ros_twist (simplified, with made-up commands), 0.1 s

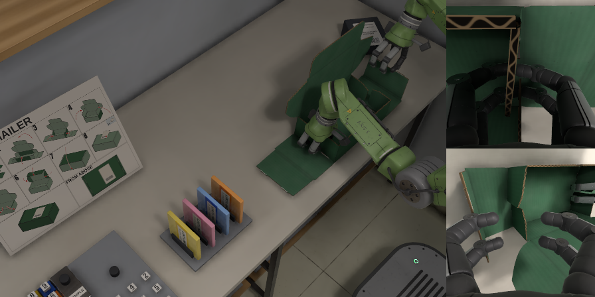R 531 -162 130, 0 46 -89, -1 89 46, 50, tips 19 -34 133, 18 32 131, -18 32 131, -18 -32 130. L 530 125 7, 14 -1 -99, 0 100 -1, 0, tips 17 -2 133, 18 -15 134, -18 -6 134, -18 7 135. Base. Camera 23 961 1237, 44 -41 -80, -68 -73 0

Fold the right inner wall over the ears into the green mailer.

right_twist: {linear: {x: 0.001, y: 0.180, z: 0.027}, angular: {x: 0.17, y: -0.01, z: 0.00}}
right_gripper: {position: 0.048}
right_thumb: {thumb_x: 0.000, thumb_y: 0.000, thumb_z: 0.000}
right_index: {index_x: 0.000, index_y: 0.000, index_z: 0.000}
right_middle: {middle_x: 0.000, middle_y: 0.000, middle_z: 0.000}
right_ring: {ring_x: 0.000, ring_y: 0.000, ring_z: 0.000}
left_twist: {linear: {x: 0.000, y: 0.000, z: 0.000}, angular: {x: 0.00, y: 0.00, z: 0.00}}
left_gripper: {position: 0.000}
left_thumb: {thumb_x: 0.000, thumb_y: 0.000, thumb_z: 0.000}
left_index: {index_x: 0.000, index_y: 0.000, index_z: 0.000}
left_middle: {middle_x: 0.000, middle_y: 0.000, middle_z: 0.000}
left_ring: {ring_x: 0.000, ring_y: 0.000, ring_z: 0.000}
cmd_vel: {linear: {x: 0.000, y: 0.000}, angular: {z: 0.00}}
